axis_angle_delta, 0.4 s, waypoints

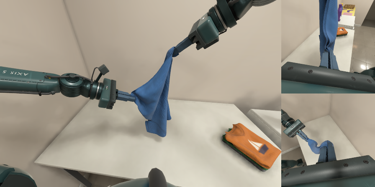R 483 -55 1371, 39 63 -67, 92 -32 24, 3. L 419 93 1199, 36 -83 -43, -93 -29 -21, 3. Base. Head 8 35. Camera 117 12 1439, 81 11 -57, 14 -99 0

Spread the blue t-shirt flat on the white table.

right position: -0.2 -1.7 -0.8; rotation: -0.85 -0.52 0.09 7.8; gripper: 0.2
left position: 0.5 1.8 2.3; rotation: 0.93 -0.29 0.20 11.3; gripper: 0.3
base: 0.0 0.0 0.0
